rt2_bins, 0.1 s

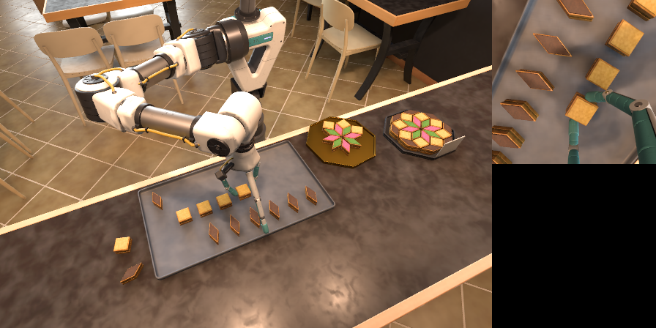R 523 -271 41, 0 0 -100, -100 6 0, 113, tips 0 -138 177, 23 12 202, -22 12 202. Base. Camera 950 -452 721, -59 26 -77, 44 90 -4

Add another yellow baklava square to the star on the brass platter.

0 124 141 132 128 128 128 95 128 128 128 128 128 128 128 128 128 128 128 128
